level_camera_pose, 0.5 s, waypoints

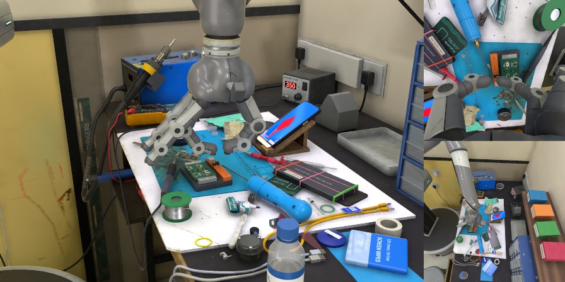R 9 333 775, -3 100 0, -98 -3 -22, 9, tips 0 -18 157, 30 122 159, 0 14 159, -30 123 158. Base. Camera 381, -1 37 93, 100 1 0
R502583444497600500402497478009t500500500i500500500m500500500r500500500 B500500500

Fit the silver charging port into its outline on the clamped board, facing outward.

R501584442497600501407497537004t500502500i500502498m500498500r500501498
